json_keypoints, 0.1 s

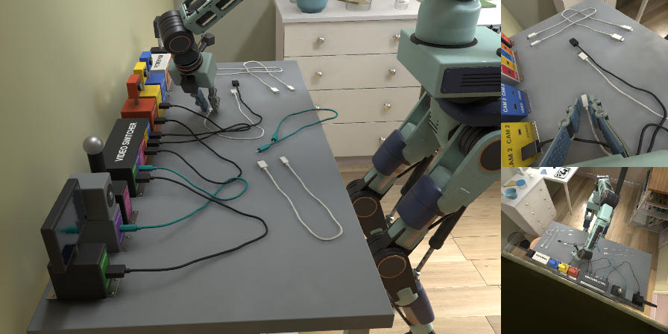R 595 -42 824, -17 -55 -82, -96 29 0, 20. Base. Camera 516 1093 1313, -2 -86 -51, -100 3 -2
{"arm": {"points": [615.3, 23.5, 922.3, 613.7, -48.2, 824.0, 575.8, -36.5, 824.1]}, "base": [0.0, 0.0, 0.000]}

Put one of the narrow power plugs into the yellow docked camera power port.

{"arm": {"points": [615.9, 23.4, 920.3, 604.8, -45.5, 822.1, 584.9, -39.3, 822.2]}}
